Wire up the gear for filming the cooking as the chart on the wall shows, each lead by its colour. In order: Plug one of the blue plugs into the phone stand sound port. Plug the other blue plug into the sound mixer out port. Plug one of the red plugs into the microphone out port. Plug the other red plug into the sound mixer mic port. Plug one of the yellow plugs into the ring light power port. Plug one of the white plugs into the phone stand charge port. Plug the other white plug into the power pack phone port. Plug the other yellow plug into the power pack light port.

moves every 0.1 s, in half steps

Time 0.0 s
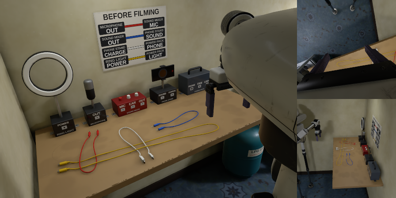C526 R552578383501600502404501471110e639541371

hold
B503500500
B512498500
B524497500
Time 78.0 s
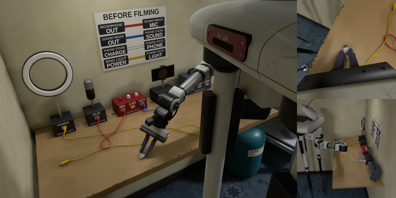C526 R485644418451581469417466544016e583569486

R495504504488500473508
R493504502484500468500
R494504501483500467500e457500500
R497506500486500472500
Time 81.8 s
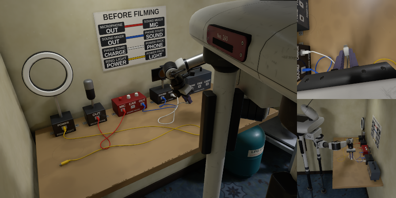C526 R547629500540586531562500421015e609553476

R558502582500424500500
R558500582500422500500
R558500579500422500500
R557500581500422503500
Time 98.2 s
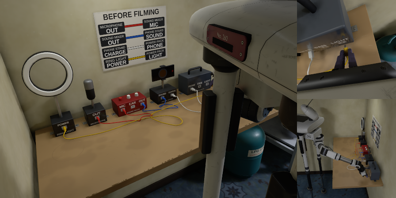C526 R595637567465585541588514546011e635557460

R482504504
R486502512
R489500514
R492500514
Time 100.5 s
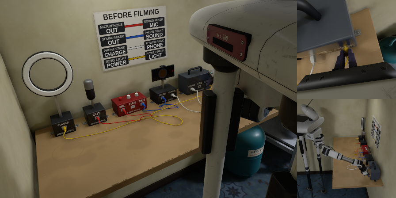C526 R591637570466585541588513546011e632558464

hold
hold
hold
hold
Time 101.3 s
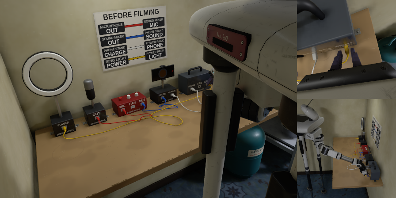C526 R593633568465585540587514547026e633556462

R523426457500496500500
R534418443
R539424429
R533448440e534466435
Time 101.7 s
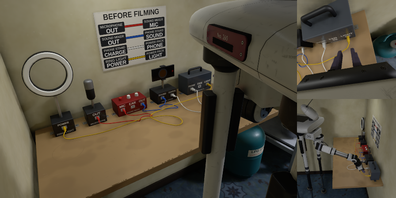C526 R598619557465585540587513548026e639544449

R517476468e529506465
Re526536489
Re525548497
R507492490500500500533e525536487
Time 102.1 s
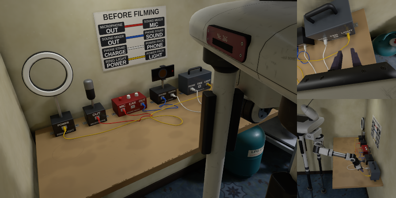C526 R600616553464585539586514549026e645549445

R523470460e534512455
R533456440e534488435
R531462446500504500500
R518476466
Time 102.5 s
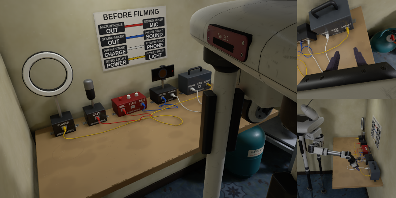C526 R606609543465585540587513547043e651548434

R508492486
R502498497
hold
hold
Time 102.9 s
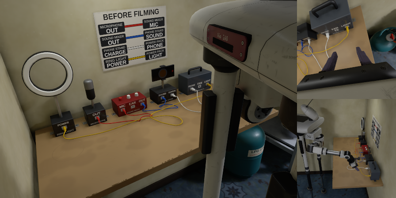C526 R607607541465585540587514547059e651547431

hold
hold
hold
hold
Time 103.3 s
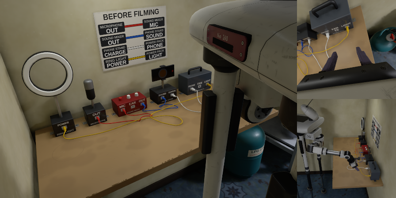C526 R607608541465585540587514547059e651547432

hold
hold
hold
hold
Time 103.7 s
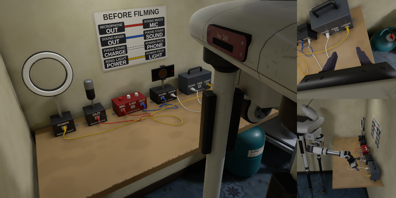C526 R607608541465585540587514547059e651547432

done
